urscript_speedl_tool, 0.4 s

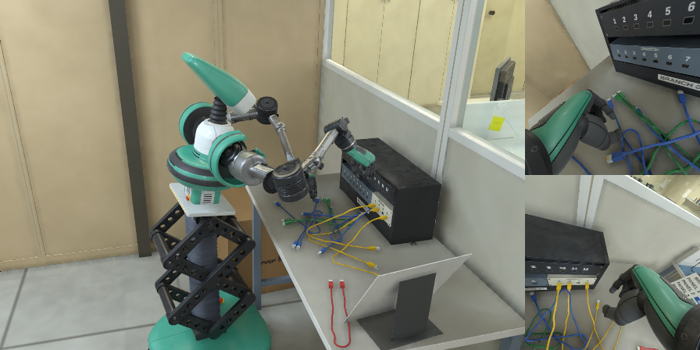R 365 729 1616, 5 98 20, 96 1 -29, 14, tips 15 26 124, 15 68 126, 6 44 74, -10 40 66, -21 39 59. L 224 938 1869, 31 95 -5, -26 4 -97, 11, tips 15 -28 124, 15 -65 125, 7 -44 75, -10 -40 66, -22 -39 60. Base. Camera 1776, 0 41 91, 100 0 0

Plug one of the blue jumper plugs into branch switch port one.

speedl(in_tool([0.000, 0.000, 0.000, 0.00, 0.00, 0.00]), a=5) # right
rq_move(216) # right
set_thumb([0.000, 0.000, 0.000]) # right
set_index([0.000, 0.000, 0.000]) # right
set_middle([0.000, 0.000, 0.000]) # right
set_ring([0.000, 0.000, 0.000]) # right
set_little([0.000, 0.000, 0.000]) # right
speedl(in_tool([0.000, 0.000, 0.012, 0.00, 0.00, 0.00]), a=5) # left
rq_move(225) # left
set_thumb([0.000, 0.000, 0.000]) # left
set_index([0.000, 0.000, 0.000]) # left
set_middle([0.000, 0.000, 0.000]) # left
set_ring([0.000, 0.000, 0.000]) # left
set_little([0.000, 0.000, 0.000]) # left
set_base([0.000, 0.000, 0.000])
